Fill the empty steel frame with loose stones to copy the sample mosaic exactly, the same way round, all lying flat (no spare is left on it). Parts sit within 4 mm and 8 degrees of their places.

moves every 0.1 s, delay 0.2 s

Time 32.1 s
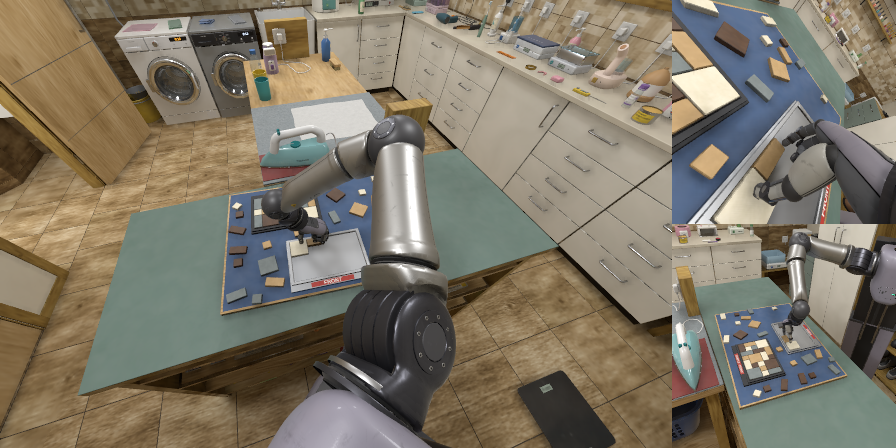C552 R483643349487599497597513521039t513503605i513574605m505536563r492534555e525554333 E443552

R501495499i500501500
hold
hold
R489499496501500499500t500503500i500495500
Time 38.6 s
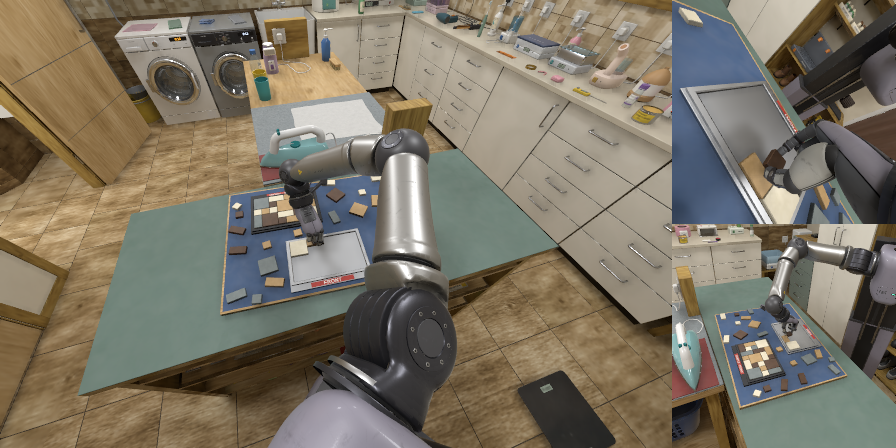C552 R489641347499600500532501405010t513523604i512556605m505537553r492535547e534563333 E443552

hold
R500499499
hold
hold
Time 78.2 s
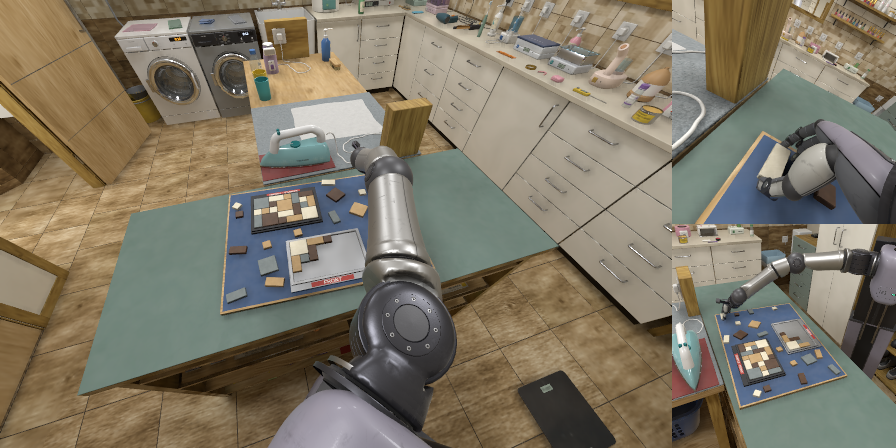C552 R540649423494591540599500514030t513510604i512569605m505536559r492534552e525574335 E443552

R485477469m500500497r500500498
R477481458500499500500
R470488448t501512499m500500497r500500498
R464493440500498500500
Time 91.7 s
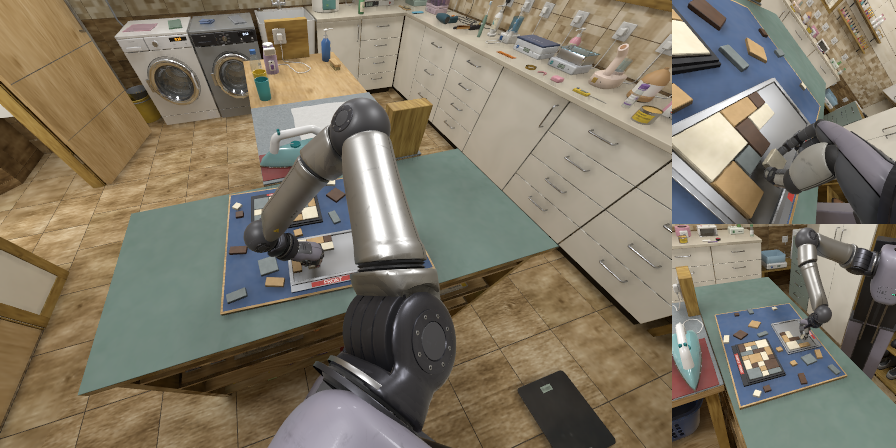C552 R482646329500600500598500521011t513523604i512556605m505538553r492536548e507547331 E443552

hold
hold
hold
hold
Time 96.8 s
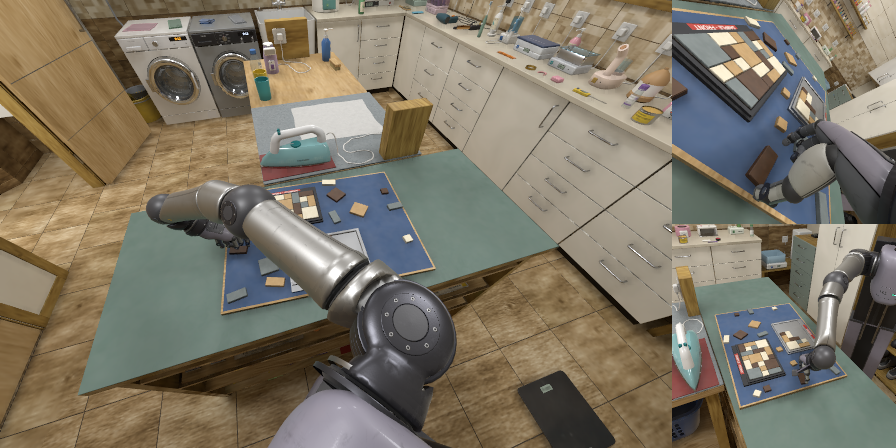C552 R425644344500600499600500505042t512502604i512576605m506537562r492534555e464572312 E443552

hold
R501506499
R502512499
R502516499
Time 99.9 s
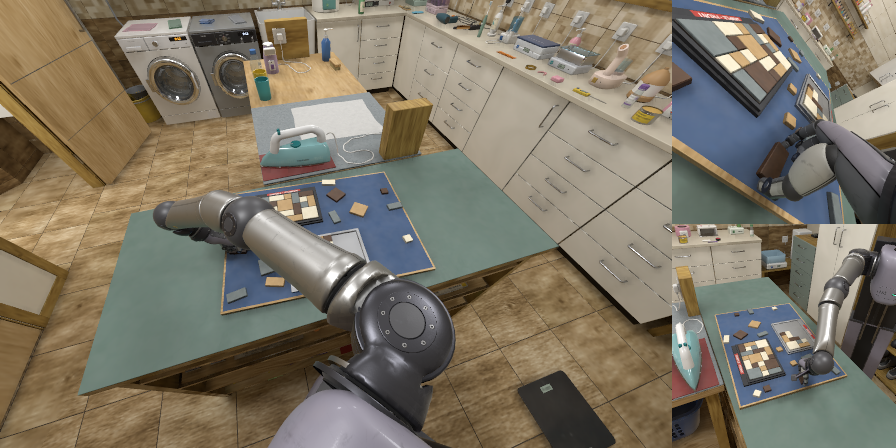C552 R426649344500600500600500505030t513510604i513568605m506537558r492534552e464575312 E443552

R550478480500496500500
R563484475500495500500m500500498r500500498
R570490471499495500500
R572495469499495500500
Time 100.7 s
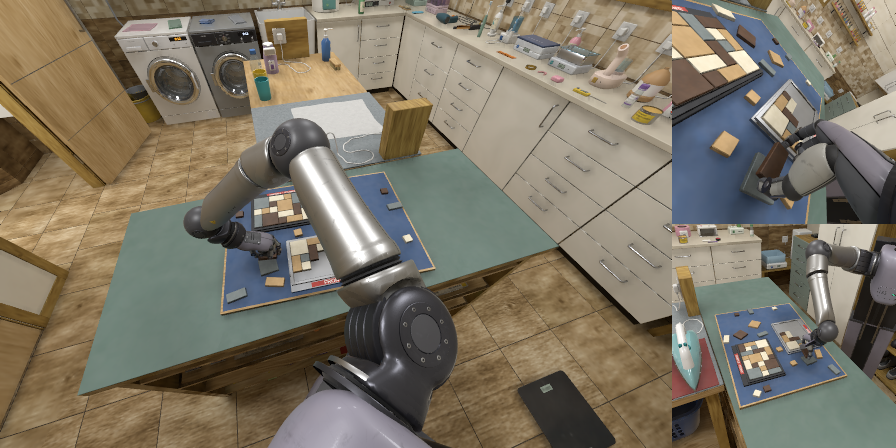C552 R460641331499600501599500515030t513510605i513568605m506538553r492534548e491548327 E443552

R556502476499496499500t500513499r500501499
R540503482
R523503489
R510501494500499500500
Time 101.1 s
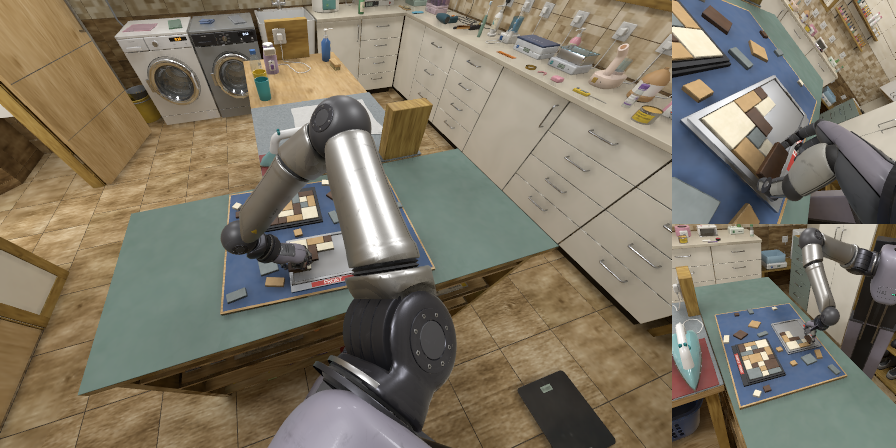C552 R477641324500600500598500520030t512510605i513568605m506538553r492535548e504544330 E443552

hold
hold
hold
hold
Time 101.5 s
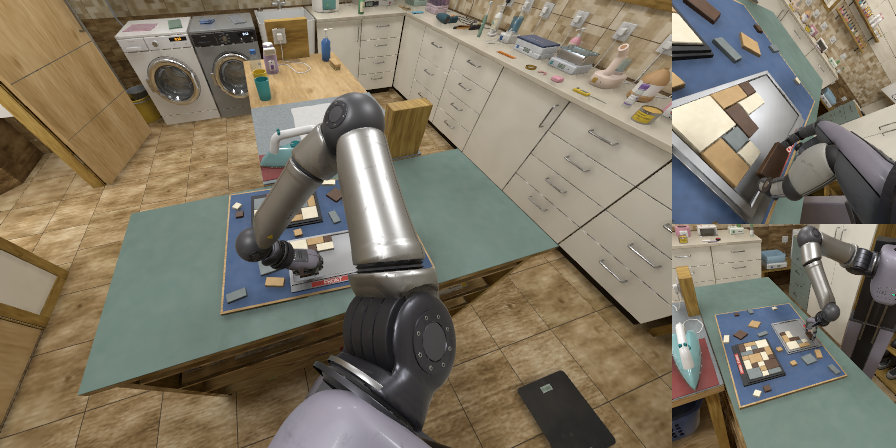C552 R481642322500600500598500521030t512510605i513568605m506538553r492536547e506544330 E443552

hold
R500500500
hold
R500500500
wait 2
R499505500
R499509500
R499511500
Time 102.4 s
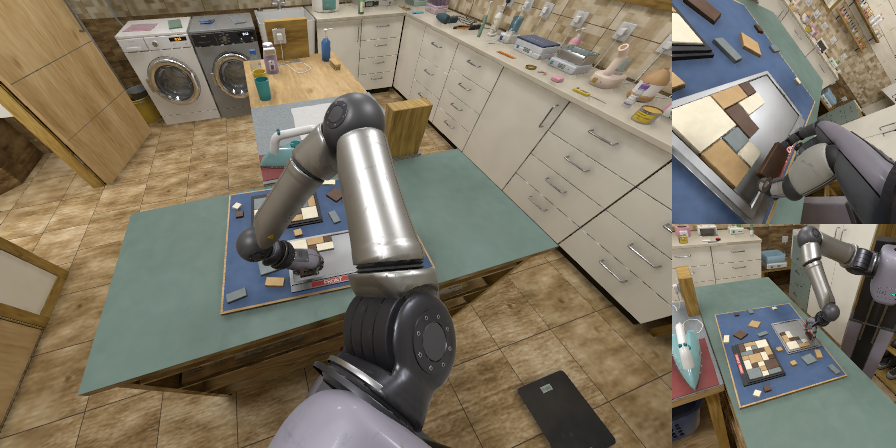C552 R481642323500600500598500521030t512510605i513568605m506538553r492536547e505544330 E443552

R499509500
R499506501
R499503502
R499503502t502512499r500501500
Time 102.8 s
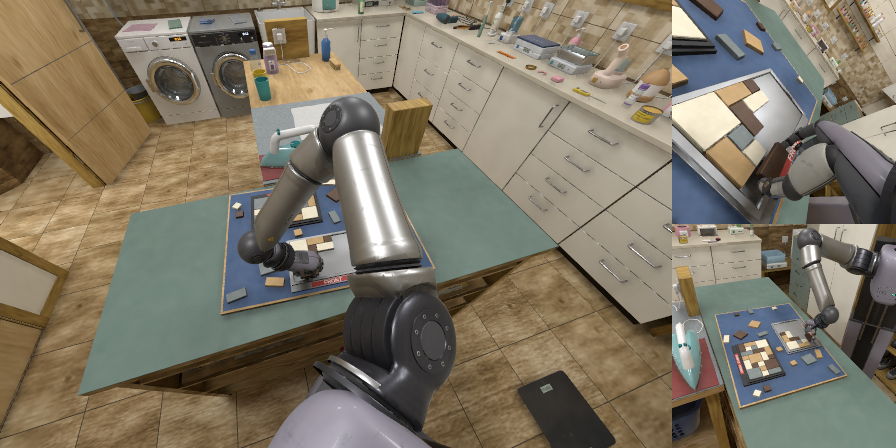C552 R481645323500600500598500521030t512510605i513568605m506538553r492536547e503546330 E443552

R500504501
R500505499
R500505499
hold
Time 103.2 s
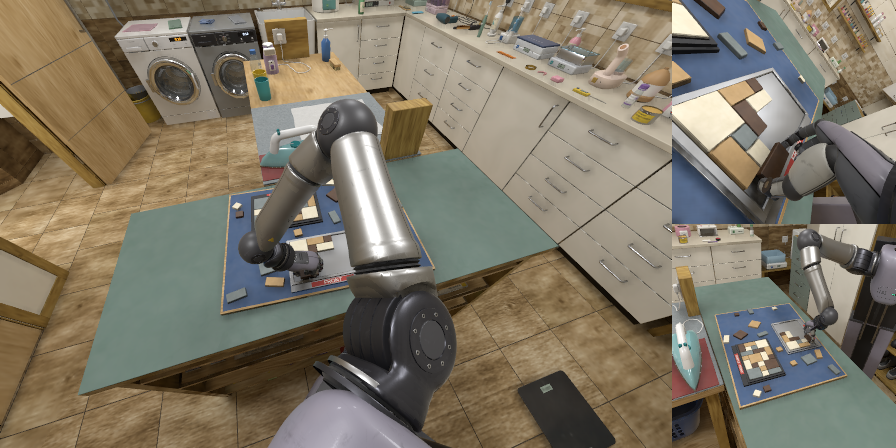C552 R480646324500600500598500521030t512510605i513568605m506538553r492536547e503547331 E443552

hold
hold
Rt501509499i500491499
Rt500503500i500497500
Rt500499500i500501500
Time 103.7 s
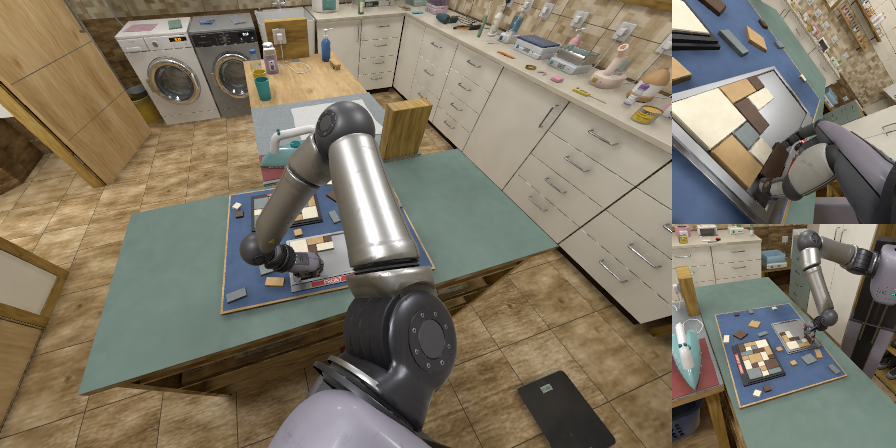C552 R480648324500600500598500521032t511509605i512569605m506538553r492536547e502547331 E443552

Rt500498500i500502500
Rt500497500i500504500
Rt500496500i500505500
Rt501496500i500505500m500499504r500498504
Ri500506500m500500505r500499504
Rt501499500m500500506r500499504
R501498498500500501500i500504500m500500505r500499505
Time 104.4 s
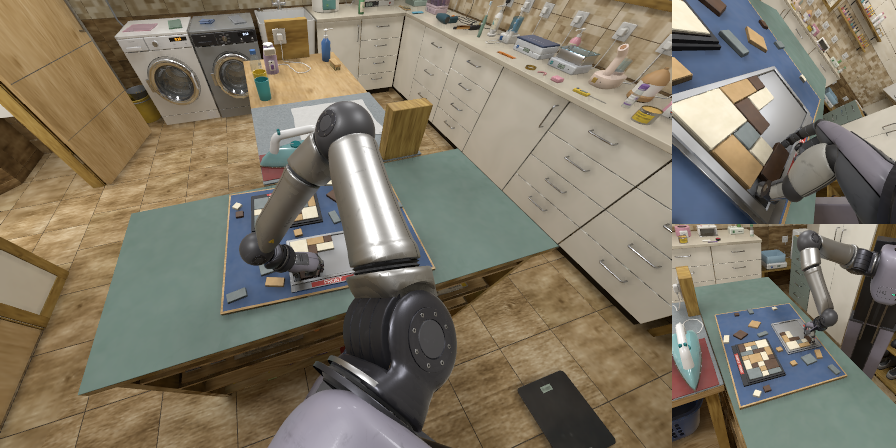C552 R480648324500600500598500521038t512504605i512573606m506537556r492535550e502547331 E443552

R501497497499500503500m500500504
R500496497499500505500i500501500m500499503
R499495497499500506500i500498500
R495496498499500505500m500500501r500500501
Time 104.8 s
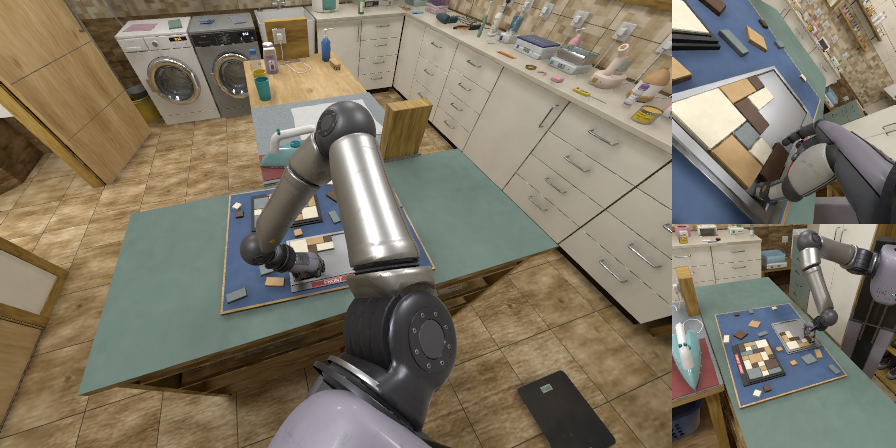C552 R481647323497600499598503521040t513504605i512577606m506537561r492534555e504547331 E443552

R491498497
R487499497i500499500
R486500496
R486499497
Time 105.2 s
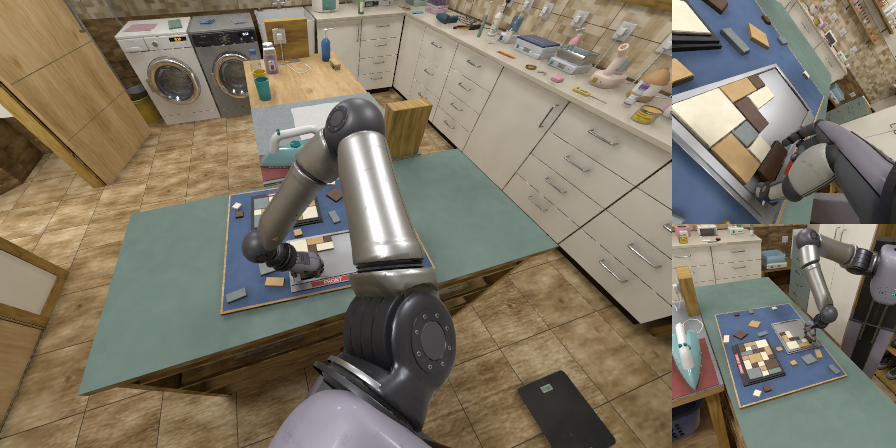C552 R479646323493600499598507521039t513504605i512575606m506537562r492534555e505547331 E443552

R488499497
hold
hold
R501498500
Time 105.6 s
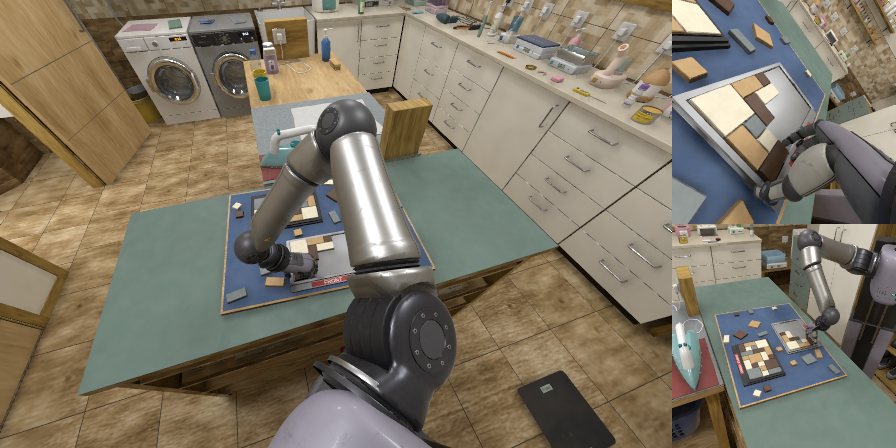C552 R475646322493600498598507521039t512504605i512575605m506537562r492534555e502547330 E443552

R504495500i500498500
R506488501i500497500
R505481500
R504482499i500499500
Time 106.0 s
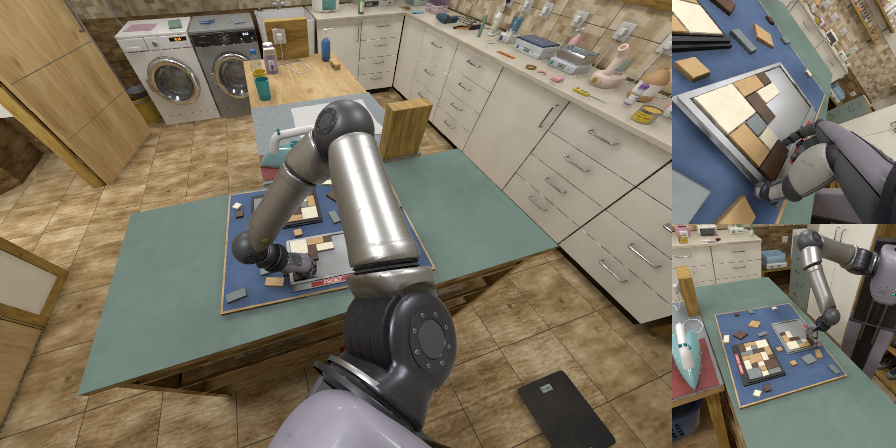C552 R475646322493600498598507521039t512504605i512575605m506537562r492534555e503546330 E443552

R502488499i500501500
Ri500501500
hold
hold
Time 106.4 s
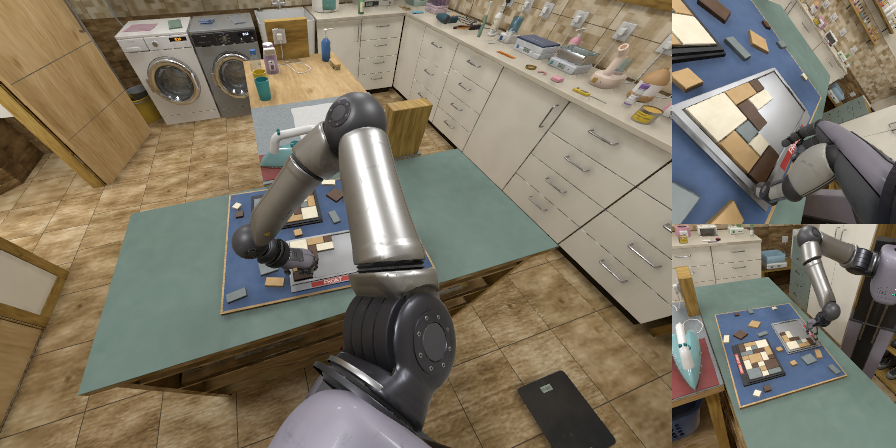C552 R476641322493600498597507521039t512504605i512574605m506537562r492534555e506544330 E443552

R505499512501499499500t500503500i500496500
R511499527501497499500t500511500i500489500
R520499550501495498500t500503500i500496500
R527500567501493498500i500498500
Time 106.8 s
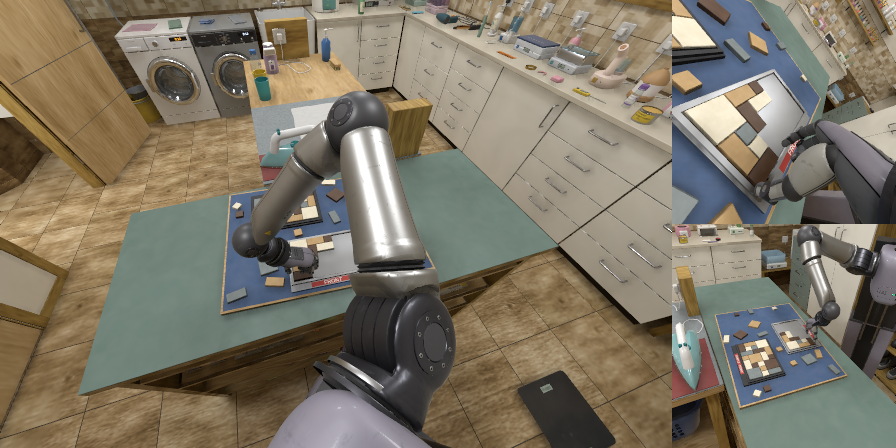C552 R478641327494600499597506523030t512510605i512568605m506537562r492534555e508544330 E443552

R532500579501491497500t500502500i500496500
R535500583501490497500t500502500
R535499585502490496500t500504500
R535499583502490496500t500504500
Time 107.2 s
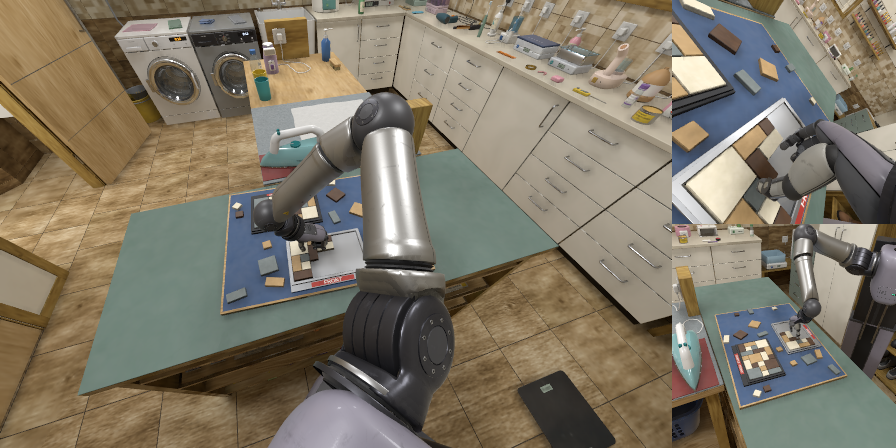C552 R486641347496600498595505530028t513511605i512565605m506537562r492534555e519545331 E443552

R530503573502491496500i500496499
R525507559502493497500i501500500
R516507538i500501500
R508505520
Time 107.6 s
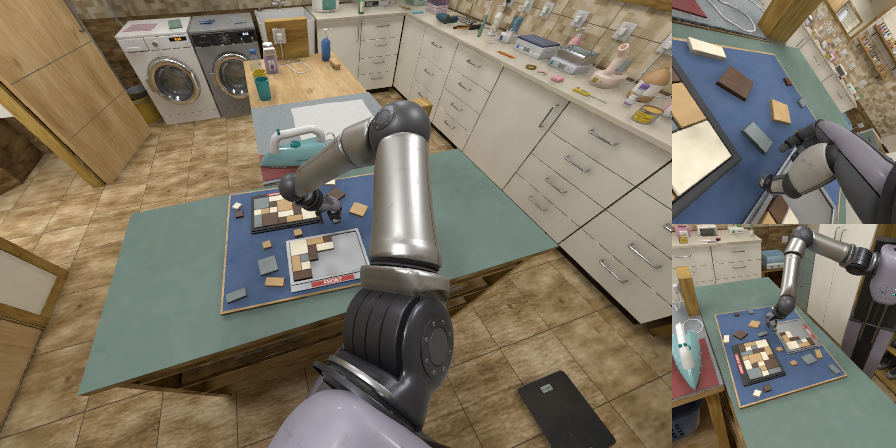C552 R497642372500600499592500539023t513514605i513562605m506537562r492534555e523549332 E443552

hold
R501500502501499500500
R500499500
hold
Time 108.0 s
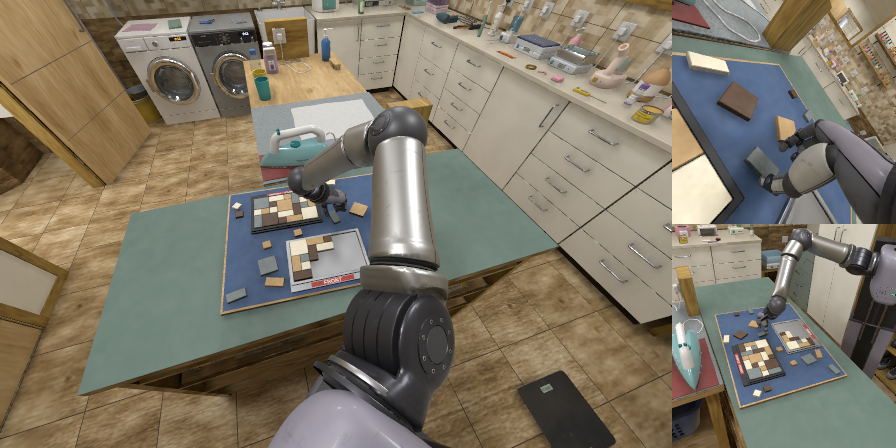C552 R498643376500600500591500541023t513514605i512564605m506537562r492534555e523550332 E443552

R500500499
R499506498500501500500
R498513498500502500500
R498516498
R499515499
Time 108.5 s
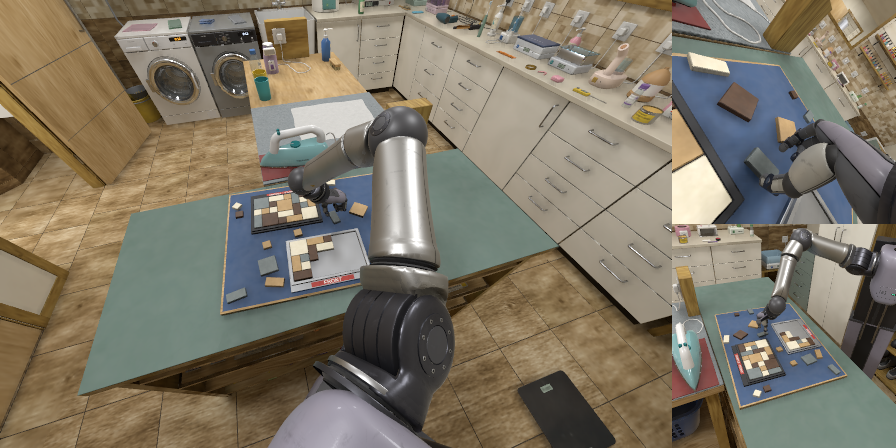C552 R498644376500600500591500541023t513514605i512564605m506537562r492534555e522551333 E443552

R500510499
R500506499
hold
hold
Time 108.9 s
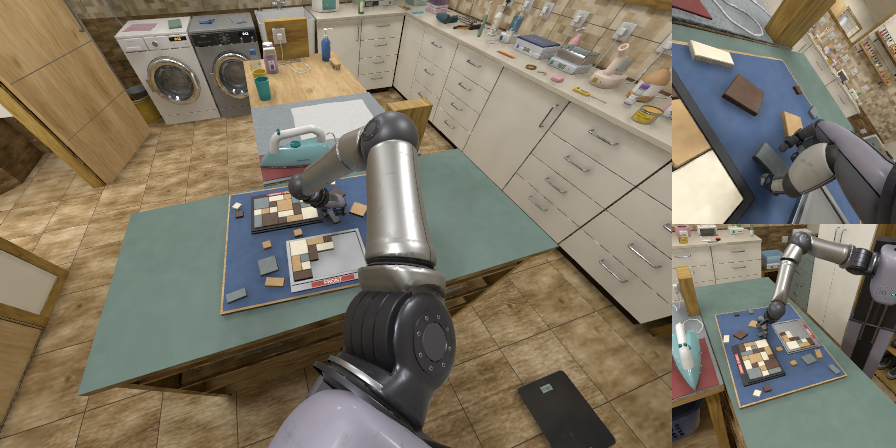C552 R498649375500600500592500539023t513514605i512564605m506537562r492534555e520553333 E443552

hold
hold
Rt500509500i500492500
Rt500503500i500498500
Rt501507499i501493499m500500499r500500499
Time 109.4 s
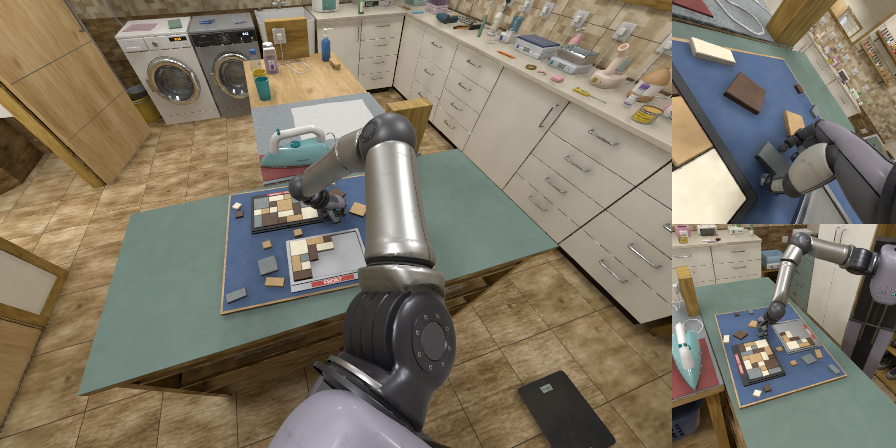C552 R498649376500600500592500539021t513516605i512563605m506537562r492534555e520553333 E443552

Rt501512497i502489497m500500497r500500497
Rt501513497i502488497
Ri501491498m500500497
R500497499t500509498m500500497r500500498
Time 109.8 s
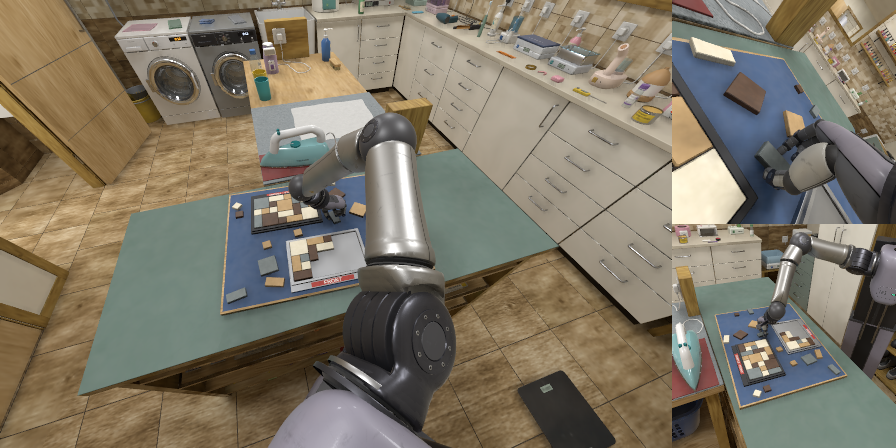C552 R498649376500600500592500539011t513523604i514556604m506537559r492534553e520553333 E443552

R500492499r500500498
R499486492500501500500i501491498m500500497r500500498
R496479481500502500500t501510498i501490498r500500498
R494477464500504500500
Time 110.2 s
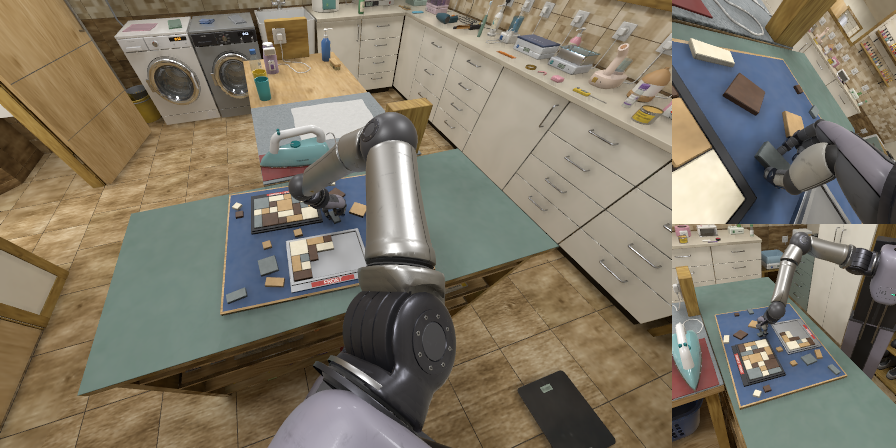C552 R498647375500600500592500539011t513523604i513556605m506537556r492534551e521552333 E443552

R491480446500506500500m500500498r500500498
R489485433500508500500e507487495
R487492425500509500500
R487496423500509500500m500501499r500501499
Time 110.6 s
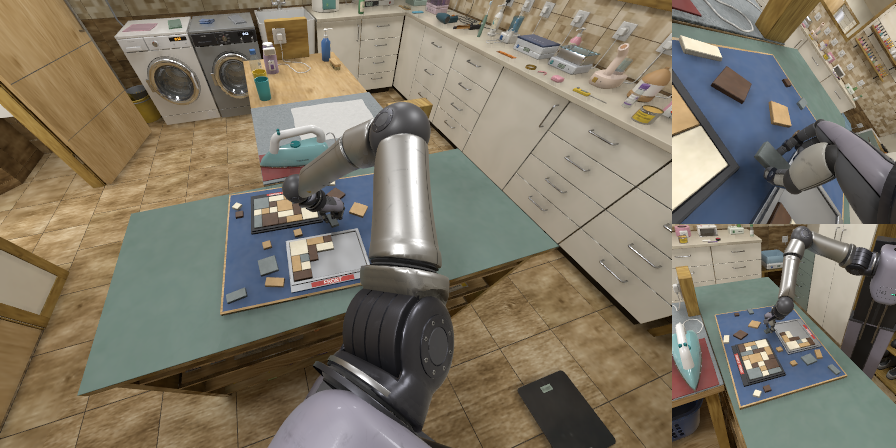C552 R495642359500600501594500533011t513523604i513556605m506537554r492534549e524547331 E443552

R487498421500509499500
R488500427499508499500
R490502438499507499500
R493503455499506500500r500501499
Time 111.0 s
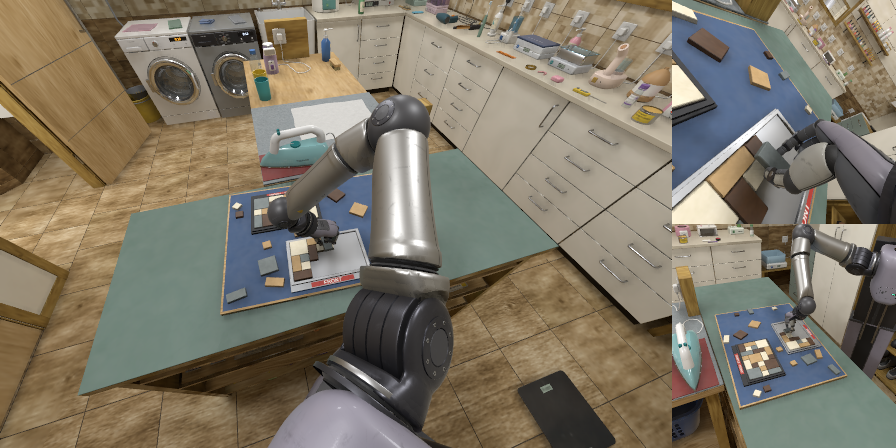C552 R491641339500600501597500526011t513523604i513556605m506538553r492535548e520545331 E443552

R496503473
hold
hold
hold
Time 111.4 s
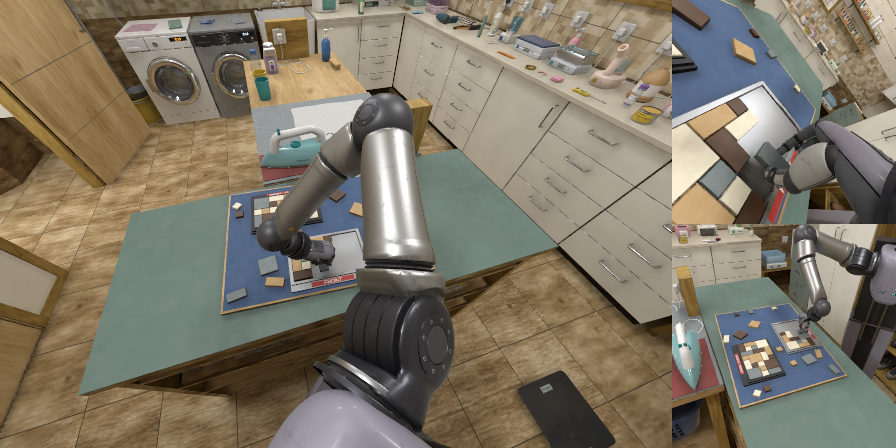C552 R490642328500600501598500521011t513523604i513556605m506538553r492536547e516545331 E443552

hold
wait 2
R500504499
R500508498
R500510498
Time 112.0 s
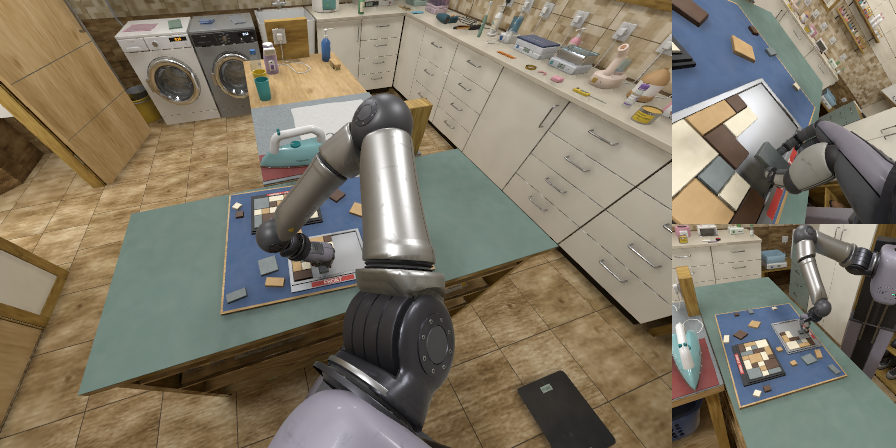C552 R490642328500600500598500520011t513523604i513556605m506538553r492536547e516545331 E443552

R499508499
R499505501
R499503503
R499503502
